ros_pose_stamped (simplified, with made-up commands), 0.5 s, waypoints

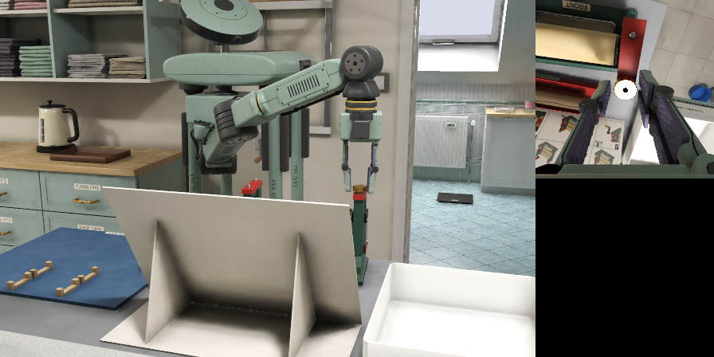R 606 497 1073, 0 0 -100, -23 97 0, 34. Base. Camera 1814 730 1358, -92 -33 -22, -34 94 -1
pose: {position: {x: 0.6058, y: 0.4969, z: 1.0733}, orientation: {x: 0.116, y: -0.993, z: -0.001, w: 0.001}}
gripper: {position: 0.0337}
base: {forward: 0.0000, left: 0.0000, turn_left: 0.000}

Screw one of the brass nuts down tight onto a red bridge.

pose: {position: {x: 0.6060, y: 0.4964, z: 1.0735}, orientation: {x: 0.452, y: -0.892, z: -0.001, w: 0.001}}
gripper: {position: 0.0218}
base: {forward: 0.0000, left: -0.0005, turn_left: 0.000}
